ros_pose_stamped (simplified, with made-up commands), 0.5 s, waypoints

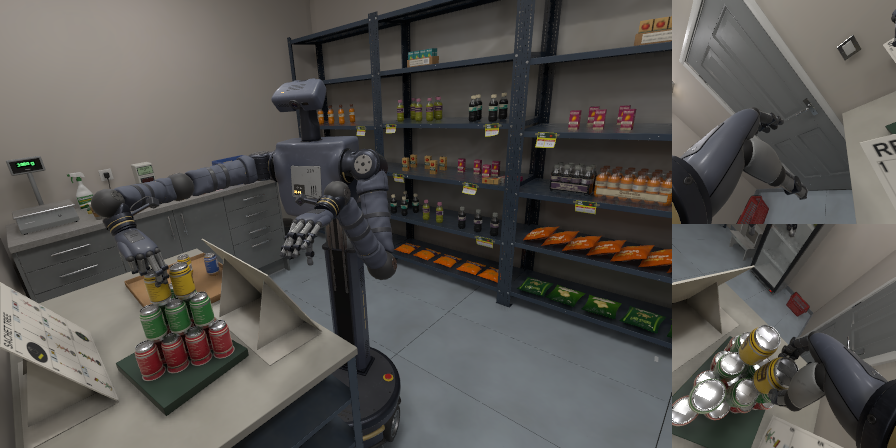R 678 -134 285, 0 0 -100, 17 99 0, 47, tips 15 15 125, 24 77 125, 6 77 126, -10 43 56, -22 42 51. L 539 225 328, 57 0 -82, -82 0 -57, 96, tips 15 12 123, 21 -106 124, 4 -106 125, -13 -107 122, -28 -104 102. Base. Camera 1188 694 694, -82 -45 -34, -45 89 -9
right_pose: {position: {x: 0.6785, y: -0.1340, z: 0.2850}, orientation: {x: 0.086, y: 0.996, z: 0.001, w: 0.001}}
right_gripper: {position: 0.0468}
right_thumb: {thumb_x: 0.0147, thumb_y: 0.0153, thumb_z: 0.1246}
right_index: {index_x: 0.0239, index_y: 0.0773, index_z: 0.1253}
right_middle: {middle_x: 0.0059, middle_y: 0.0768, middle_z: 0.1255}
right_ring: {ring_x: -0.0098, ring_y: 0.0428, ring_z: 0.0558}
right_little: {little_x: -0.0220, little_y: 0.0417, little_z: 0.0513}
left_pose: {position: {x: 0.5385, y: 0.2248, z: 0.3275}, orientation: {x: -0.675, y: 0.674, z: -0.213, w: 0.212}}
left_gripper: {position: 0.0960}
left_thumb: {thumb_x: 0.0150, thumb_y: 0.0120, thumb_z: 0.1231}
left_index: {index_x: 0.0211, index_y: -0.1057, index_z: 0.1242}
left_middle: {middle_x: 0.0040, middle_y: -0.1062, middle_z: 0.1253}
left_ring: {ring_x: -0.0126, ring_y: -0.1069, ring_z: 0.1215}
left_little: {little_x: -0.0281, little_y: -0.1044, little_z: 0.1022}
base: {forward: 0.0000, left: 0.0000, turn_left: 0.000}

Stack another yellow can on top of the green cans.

right_pose: {position: {x: 0.6783, y: -0.1342, z: 0.2834}, orientation: {x: 0.086, y: 0.996, z: 0.000, w: 0.001}}
right_gripper: {position: 0.0598}
right_thumb: {thumb_x: 0.0153, thumb_y: 0.0093, thumb_z: 0.1246}
right_index: {index_x: 0.0240, index_y: 0.0831, index_z: 0.1253}
right_middle: {middle_x: 0.0059, middle_y: 0.0834, middle_z: 0.1255}
right_ring: {ring_x: -0.0097, ring_y: 0.0410, ring_z: 0.0600}
right_little: {little_x: -0.0220, little_y: 0.0417, little_z: 0.0543}
left_pose: {position: {x: 0.5383, y: 0.2246, z: 0.3276}, orientation: {x: -0.675, y: 0.674, z: -0.212, w: 0.211}}
